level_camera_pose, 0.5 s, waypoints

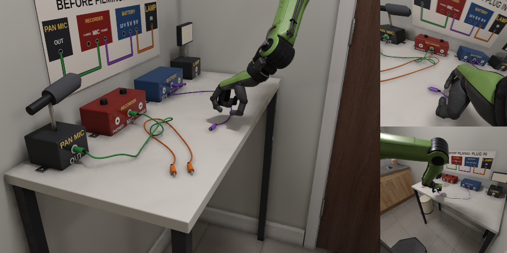R 94 378 918, -20 96 -20, -77 -3 63, 14, tips 17 27 106, 17 67 108, 7 43 75, -10 40 66. Base. Camera 419, -1 41 91, 100 2 0
R524595479480596480423497563014t500500500i500500500m500500500r500500500 B500500500

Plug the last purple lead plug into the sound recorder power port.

R523595476482595474420502560014r500500499
